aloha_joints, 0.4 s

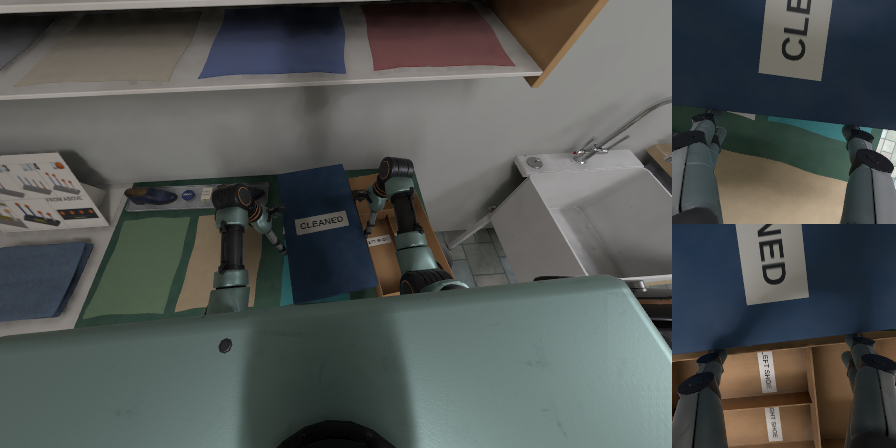R joints 14 -5 85 12 -101 1, 490 -137 141, -3 29 -96, 100 4 -2, 126, tips 0 -74 146, 12 75 147, -12 74 147. L joints 6 -3 96 14 -100 14, 456 150 141, 3 -29 -96, -98 -19 3, 126, tips 0 75 145, 12 -74 146, -12 -74 147. Torso joints 914. Base. Head -6 63. Camera 116 -8 835, 45 -4 -89, -10 -100 0
[0.101, -0.055, 1.682, 0.248, -1.745, 0.244, 1.00, 0.000, 0.075, 0.145, 0.012, -0.074, 0.146, -0.012, -0.074, 0.147, 0.252, -0.089, 1.492, 0.215, -1.763, 0.020, 1.00, 0.000, -0.074, 0.146, 0.012, 0.075, 0.147, -0.012, 0.074, 0.147, 0.914, 0.000, 0.000, 0.000, -0.098, 1.099]

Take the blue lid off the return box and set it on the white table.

[0.100, -0.057, 1.684, 0.249, -1.744, 0.249, 1.00, 0.000, 0.075, 0.145, 0.012, -0.073, 0.147, -0.012, -0.074, 0.147, 0.249, -0.092, 1.495, 0.216, -1.762, 0.025, 1.00, 0.000, -0.075, 0.145, 0.012, 0.074, 0.147, -0.012, 0.074, 0.147, 0.914, 0.005, 0.009, 0.034, -0.098, 1.099]
